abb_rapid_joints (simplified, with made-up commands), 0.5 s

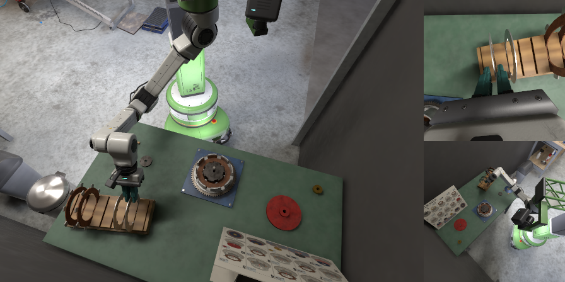R joints 78 46 -47 90 -142 88 -1, 823 -377 141, 48 -18 -86, -33 -94 1, 16. Torso joints 455. Base. Camera 1136 -158 970, -49 13 -86, 24 97 1
MoveAbsJ [77.7,46.2,-47.3,90.1,-142.4,88.3,-0.9], v10, fine, tool0;
g_MoveTo 16.0;
Set_torso [455.3];
Set_base [0.0,0.0,0.0];

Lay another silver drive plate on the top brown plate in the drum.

MoveAbsJ [77.6,46.2,-47.4,89.9,-142.5,88.1,-1.0], v10, fine, tool0;
g_MoveTo 1.7;
